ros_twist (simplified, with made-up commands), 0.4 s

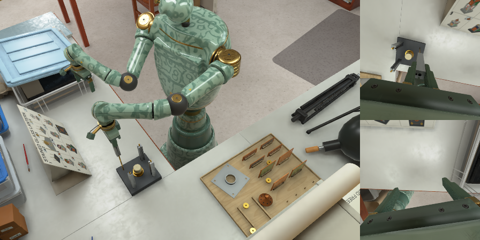R 408 -398 1041, 0 0 -100, 0 -100 0, 110. L 574 14 1060, 0 0 -100, -27 -96 0, 20. Base. Camera 958 755 2142, -48 -42 -77, -64 77 -2

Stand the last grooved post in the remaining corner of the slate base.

right_twist: {linear: {x: 0.000, y: 0.000, z: 0.000}, angular: {x: 0.00, y: 0.00, z: 0.00}}
right_gripper: {position: 0.110}
left_twist: {linear: {x: 0.000, y: -0.001, z: -0.019}, angular: {x: 0.00, y: 0.00, z: 0.00}}
left_gripper: {position: 0.000}
cmd_vel: {linear: {x: 0.000, y: 0.000}, angular: {z: 0.000}}
